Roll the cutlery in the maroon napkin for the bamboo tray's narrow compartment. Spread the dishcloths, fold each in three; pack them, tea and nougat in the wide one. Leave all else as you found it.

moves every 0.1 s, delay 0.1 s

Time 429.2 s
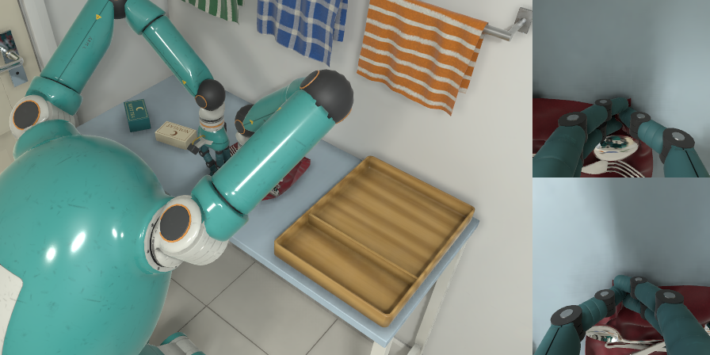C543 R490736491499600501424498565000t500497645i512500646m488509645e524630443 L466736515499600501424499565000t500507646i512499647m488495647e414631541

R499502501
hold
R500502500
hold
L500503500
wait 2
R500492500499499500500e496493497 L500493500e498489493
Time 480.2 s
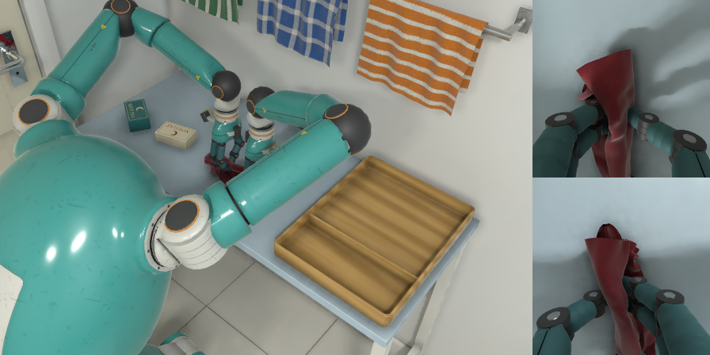C543 R495733503498600498435497424000t500486645i512499645m488501646e535649445 L474734519498600498565503576006t500514644i512492645m488490646e413648552

R500495500499501500500 L500494500499501500500t500497499i500501500m500504499
R500495500 L500495500i500502500
R500494500500500500500 L500495500500500500500t500496498i500503499m500505498
R500494500 L500495500t500494498i500504498m500506497
R500495500 L500495500t500493497i500505498m500507497
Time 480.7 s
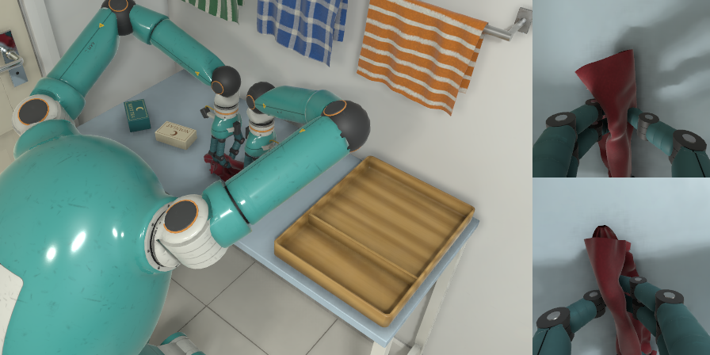C543 R495730503498600497435496424000t500486645i512499646m488501646e534647445 L474731519498600497565504576006t500514644i512491646m488491647e412647551

R500496500 L500496500t500492497i500506498m500508497
R500497500 L500497500t500491497
R500498500 L500498500t500490496i500507497m500509496
L500498500
L500499500
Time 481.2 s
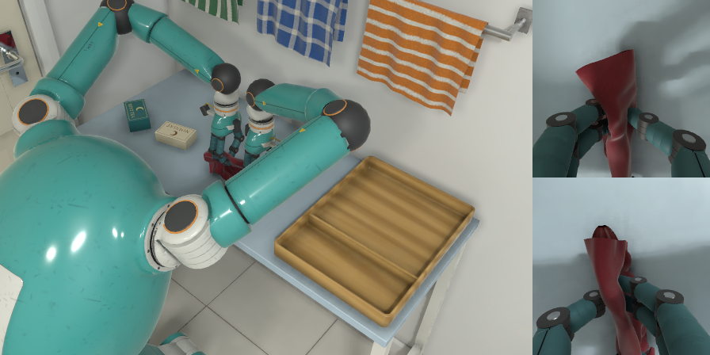C543 R495729503498600497435496424000t500486645i512499646m488501646e534646444 L474729519498600497565504576005t500514645i512492646m488491646e411646551

hold
hold
hold
hold
hold
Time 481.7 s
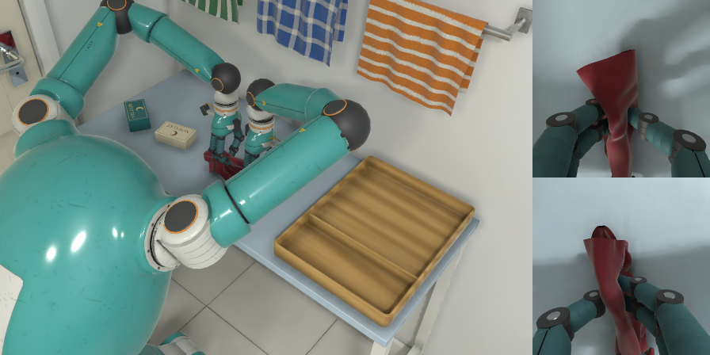C543 R495729503498600497435496424000t500486645i512499646m488501646e534646444 L474729519498600497565504576005t500514645i512492646m488491646e411646551

hold
hold
hold
hold
hold
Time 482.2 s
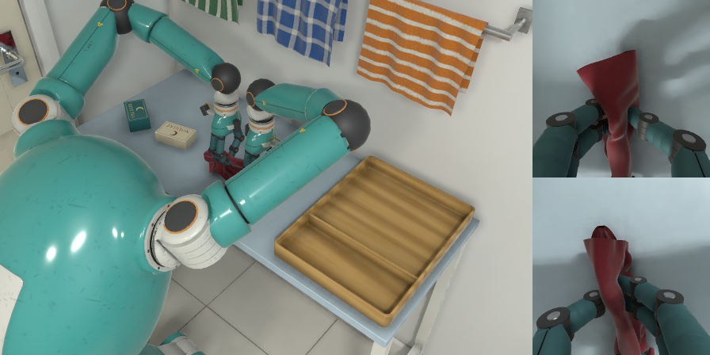C543 R495729503498600497435496424000t500486645i512499646m488501646e534646444 L474729519498600497565504576005t500514645i512492646m488491646e411646551

hold
hold
hold
hold
hold
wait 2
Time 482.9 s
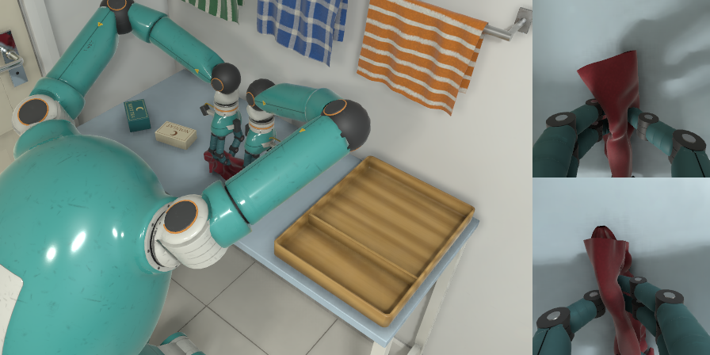C543 R495729503498600497435496424000t500486645i512499646m488501646e534646444 L474729519498600497565504576005t500514645i512492646m488491646e411646551

hold
hold
hold
hold
hold
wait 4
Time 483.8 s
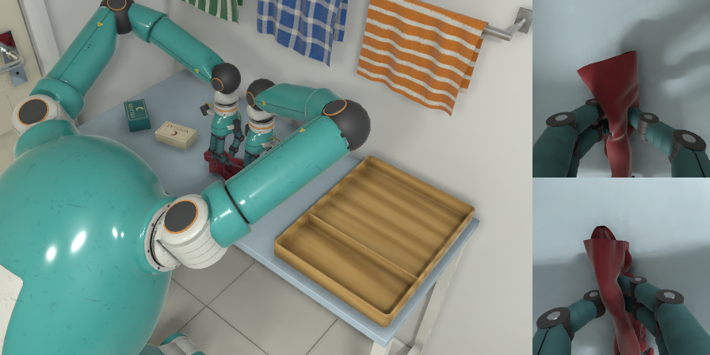C543 R495729503498600497435496424000t500486645i512499646m488501646e534646444 L474729519498600497565504576005t500514645i512492646m488491646e411646551

hold
hold
hold
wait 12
R501497501t500510496 L501497501m500508497
R502493502501500500500 L501493501501500499500t500491497i500506498
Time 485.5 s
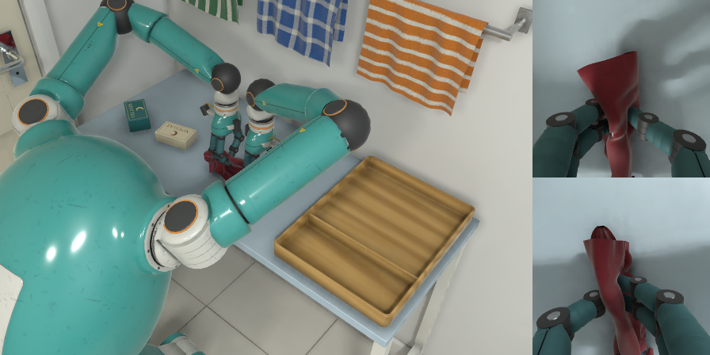C543 R495729503498600497435496424000t500486645i512499646m488501646e534646444 L474729519498600497565504576005t500514645i512492646m488491646e411646551

R502489502502500499500t500509496i500494497m500494497 L502489502
R502487503502500498500 L503487503502500499500m500507497
R503487504502500498500 L503487504502500498500
R503487504502500499500 L503487504502500498500
R503487503502500499500 L503487503
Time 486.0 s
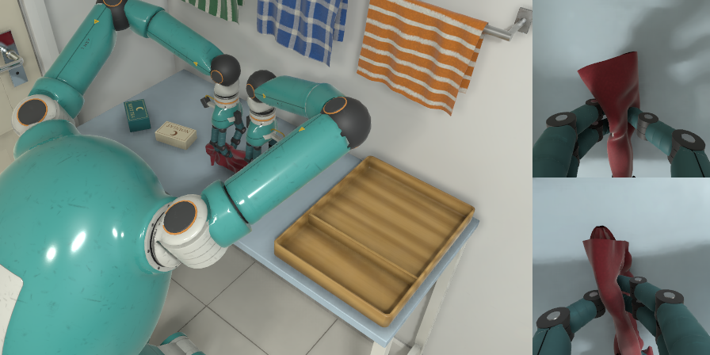C543 R496722505500600500435500424000t500486645i512499646m488501646e533643443 L475723521500600500565500576005t500514645i512491646m488491646e410644551

R503487503502500498500t500509497 L503486503502499499500
R503487503 L503486504502499498500
R503486504501500499500 L503487504502500498500
R503488504502500499500 L503488503
R503489503502500498500 L503489503501500499500
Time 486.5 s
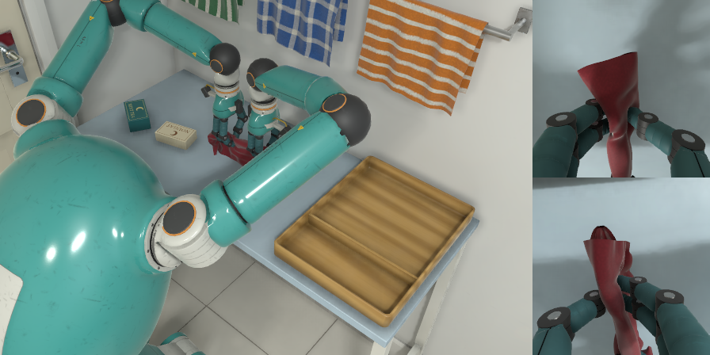C543 R498715507503600503435504424000t500486645i512499646m488501646e533641441 L477716523503600504565495576005t500514645i512491646m488491646e409640550

R502492502 L502491502501500499500
R501494501 L501494501501500499500
hold
R500499500501500500500 L500499500
hold
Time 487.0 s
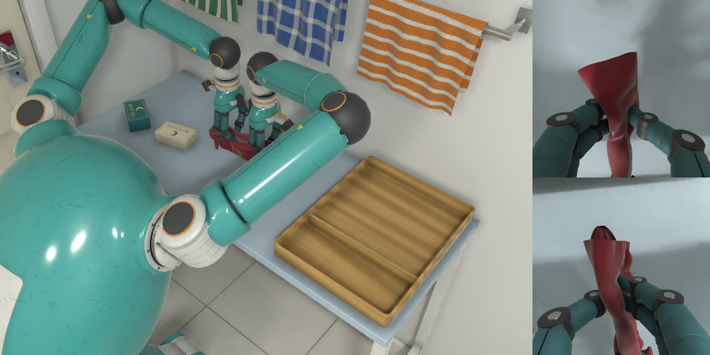C543 R499712507504600505435506424000t500486645i512499646m488501646e532639440 L478712524504600505565493576005t500514645i512491646m488491646e408639549

R500500500
hold
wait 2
B500498500
B500495500
B499492500
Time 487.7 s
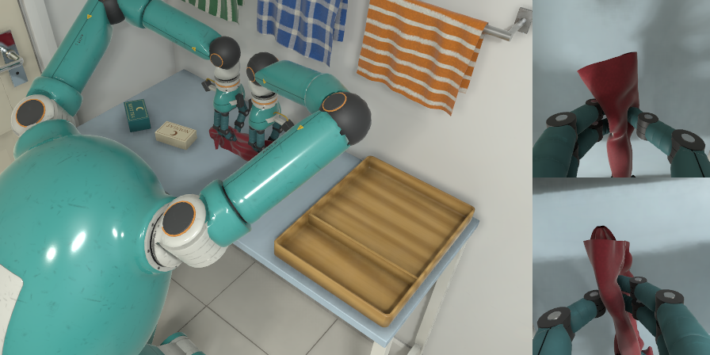C543 R499712507504600505435507424000t500486645i512499646m488501646e533639439 L478712523504600505565493576005t500514645i512491646m488491646e408639549

B499489500
B498485500
B498481500
B498478500
B498476500
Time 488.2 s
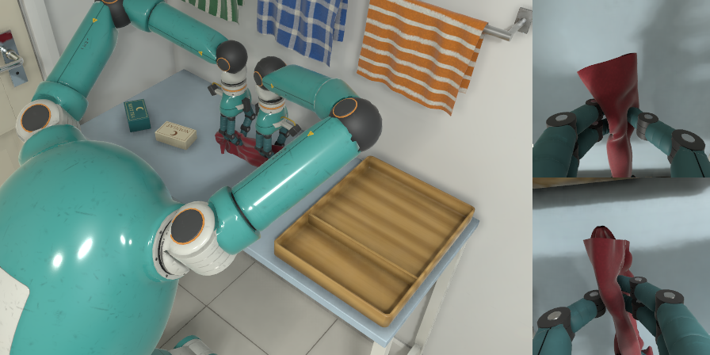C543 R504712502504600505435507424000t500486645i512499646m488501646e538639434 L483712518504600505565493576005t500514645i512491646m488491646e413639544

B497474500
B497471500
B497469500
B497467500
B497465500
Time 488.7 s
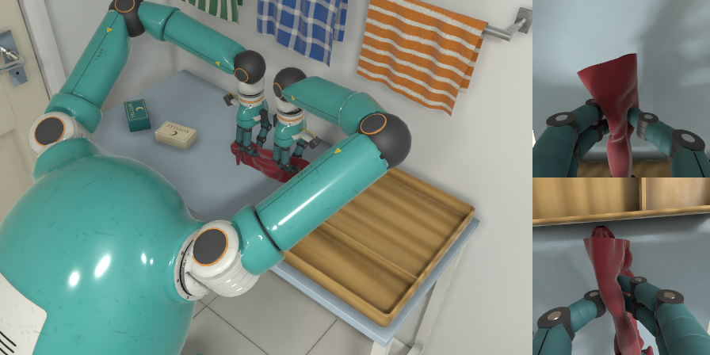C543 R514712491504600505435507424000t500486645i512499646m488501646e548639423 L493712507504600505565493576005t500514645i512491646m488491646e424639533

B497464500
B496463500
B496462500
L500500500 B496462500
B496462499
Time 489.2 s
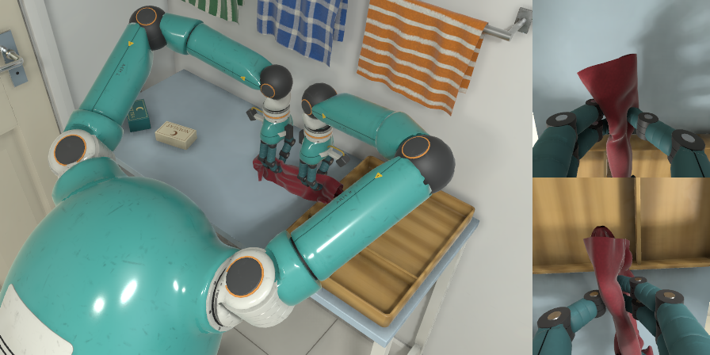C543 R528712476504600505435507424000t500486645i512499646m488501646e562639409 L507712493504600505565493576005t500514645i512491646m488491646e438639518

B497462500
B497463500
B496464500
B496465500
B497467500
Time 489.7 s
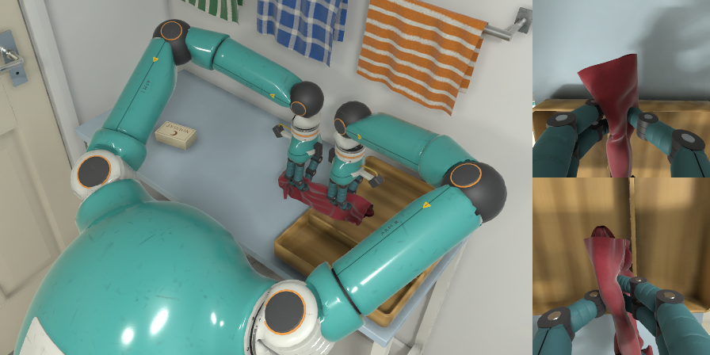C543 R543712461504600505435507424000t500486645i512499646m488501646e577639394 L522712478504600505565494576005t500514645i512491646m488491646e452639503

B497468500
B497470500
B498473500
B498476500
B498479500
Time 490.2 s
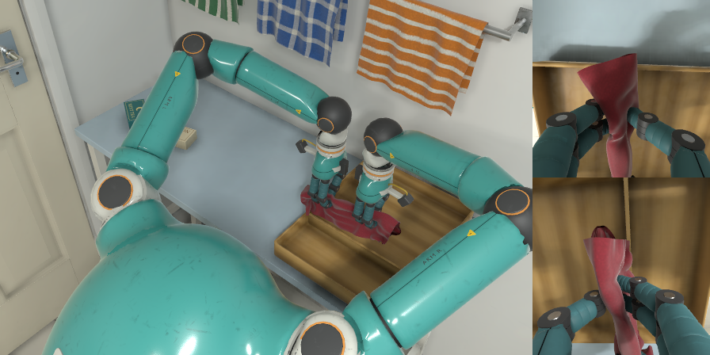C543 R555712449504600506435507424000t500486645i512499646m488501646e589639381 L534712465504600505565493576005t500514645i512491646m488491646e465639491

B498481500
B498484500
B499488500
B499492500
B499495500
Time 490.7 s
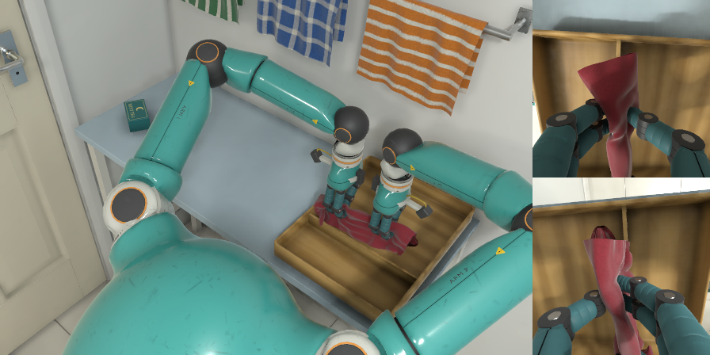C543 R562712442504600506435507424000t500486645i512499646m488501646e596639374 L541712458504600505565493576005t500514645i512491646m488491646e471639484

hold
hold
hold
hold
hold
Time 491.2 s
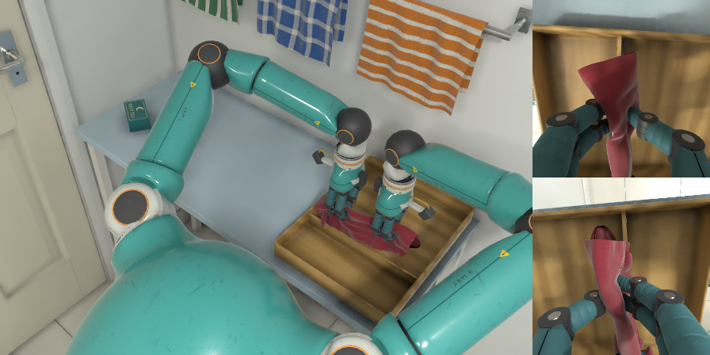C543 R563712441504600505435507424000t500486645i512499646m488501646e596639373 L542712457504600505565493576005t500514645i512491646m488491646e472639483

hold
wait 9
R499500499
R498501498501500499500 L499501499501500499500
R497502497502500498500 L498502498502500498500
R496503496502500498500 L497502497502500498500
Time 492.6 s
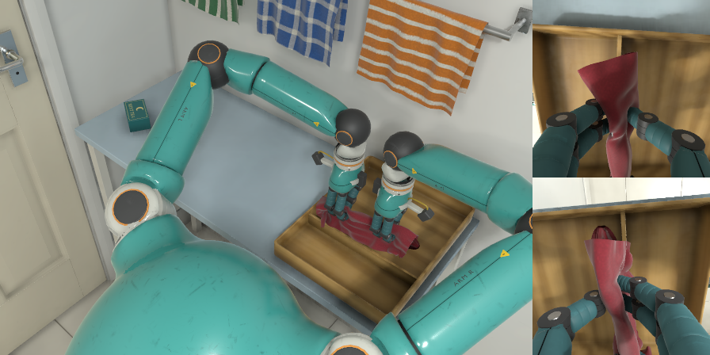C543 R562712440505600506435508424000t500486645i512499646m488501646e596639373 L541713457505600506565492576005t500514645i512492646m488491646e472639483

R496503496502500498500 L497502498502500498500
R496502496 L498502498
R496502496502500499500 L498502498502500499500
R497502497502500498500 L498502498502500498500
R497502496502500498500 L498502498502500498500
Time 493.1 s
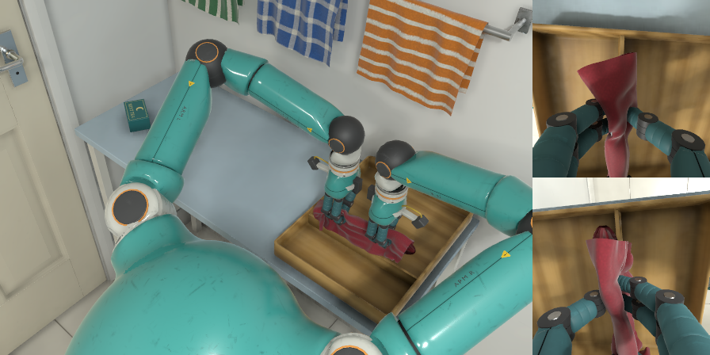C543 R560714438508599510435513425000t500486645i512499646m488501646e596638372 L540714456508599510565487575005t500513645i512492646m488491646e471638483

R496502496502500498500 L497502498502500498500
R496504496502500498500 L497503497502499498500
R497504497502500498500 L498504498502499498500
R498504497502500498500 L498504497502500498500
R498504497502500498500 L498504497502500498500
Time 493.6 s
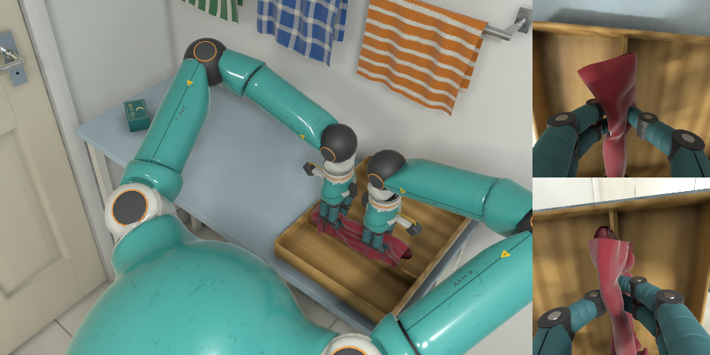C543 R558716436512598514436518425000t500486645i512499646m488501645e596637372 L539716454512598514564482575005t500513645i512492646m488490646e470637482

R497505497502500498500 L497505497503500498500
R497505497503500498500 L497505497503500498500
R498504497503500498500 L498504497502500498500
R498504497502500498500 L498504497502500498500
R498505498502500498500 L498505498
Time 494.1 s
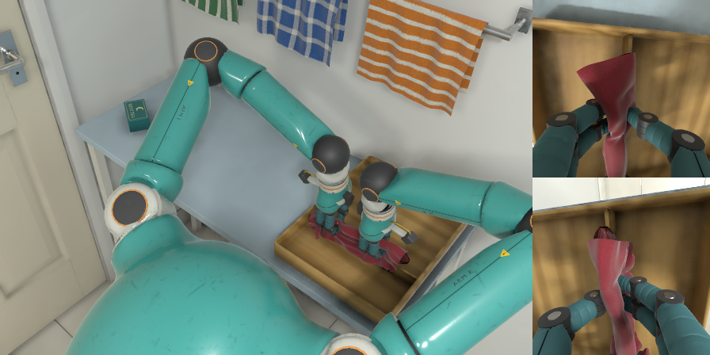C543 R557718435516597518437524426000t500486645i512499646m488501645e596637372 L538718453516597518563476573005t500513645i512492646m488490646e470637482

R498505498502500499500 L498505499502499499500
R498505498502500499500 L499505499502499498500
R499505498502500498500 L499505498502500498500
R499506498502500498500e497498503 L498506498502500498500
R499506499502500498500 L498505498502500498500
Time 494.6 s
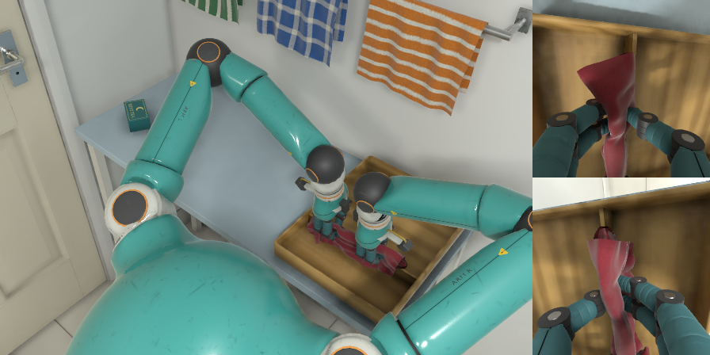C543 R557721434519596522438529427000t500486645i512499646m488501645e596637372 L537721452519596522562471573005t500513645i512492646m488490646e471637482

R498505499 L499505498
R498505498501500499500 L499505499501500499500
R499505499502500499500 L499505499501500499500
R499505499 L499505499501500499500e503498497
R499505498501500499500 L499506499501500499500
